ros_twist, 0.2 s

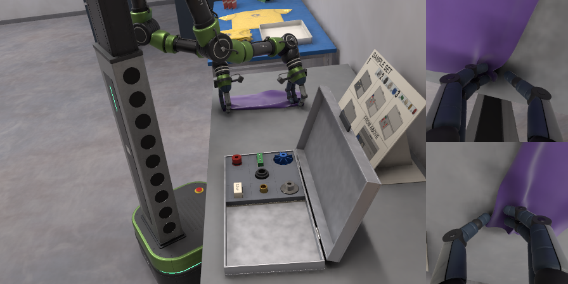R 502 -263 23, 0 -1 -100, 5 100 -1, 23, tips 0 -21 145, 12 19 146, -12 19 146. L 254 -103 20, -1 1 -100, -30 -95 -1, 25, tips 0 21 146, 12 -23 147, -12 -19 147. Base. Camera -433 -1416 778, 35 77 -53, 87 -48 -12

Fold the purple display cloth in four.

right_twist: {linear: {x: -0.007, y: 0.010, z: 0.143}, angular: {x: 0.04, y: 0.01, z: 0.13}}
right_gripper: {position: 0.035}
right_thumb: {thumb_x: 0.000, thumb_y: -0.052, thumb_z: 0.000}
right_index: {index_x: 0.000, index_y: 0.052, index_z: 0.001}
right_middle: {middle_x: 0.000, middle_y: 0.048, middle_z: 0.002}
left_twist: {linear: {x: 0.026, y: 0.006, z: 0.154}, angular: {x: -0.04, y: 0.00, z: 0.04}}
left_gripper: {position: 0.037}
left_thumb: {thumb_x: 0.000, thumb_y: 0.054, thumb_z: 0.000}
left_index: {index_x: 0.000, index_y: -0.040, index_z: -0.002}
left_middle: {middle_x: 0.000, middle_y: -0.052, middle_z: 0.000}
cmd_vel: {linear: {x: 0.000, y: 0.000}, angular: {z: 0.00}}
